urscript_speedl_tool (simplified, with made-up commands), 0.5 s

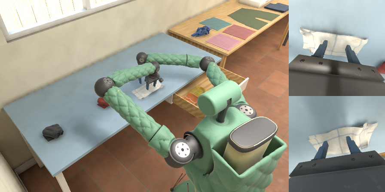R -14 1164 1521, 6 99 -8, 81 0 58, 59. L 42 1165 1442, -9 99 14, -81 1 -59, 59. Base. Camera 2031, -1 66 75, 100 1 0

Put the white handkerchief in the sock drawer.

right: speedl(in_tool([0.001, 0.018, 0.082, 0.00, 0.07, 0.06]), a=5)
right: rq_move(119)
left: speedl(in_tool([0.017, -0.013, 0.079, 0.01, -0.07, 0.06]), a=5)
left: rq_move(119)
set_base([0.000, 0.000, 0.000])
